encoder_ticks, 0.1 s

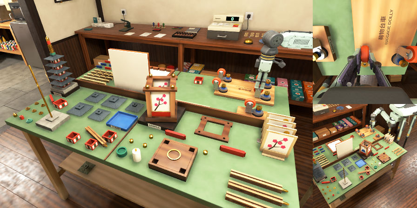R joints 92 103 -70 128 113 -97 31, 538 -146 100, 0 0 -100, 15 -99 0, 20. Torso joints 595. Base. Camera 420 936 642, 51 -66 -56, -81 -58 -5
3099,3222,1254,3509,3334,945,2404,20,595,0,0,2048

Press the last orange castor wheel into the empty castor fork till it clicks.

3101,3218,1229,3518,3317,963,2403,12,594,0,0,2048
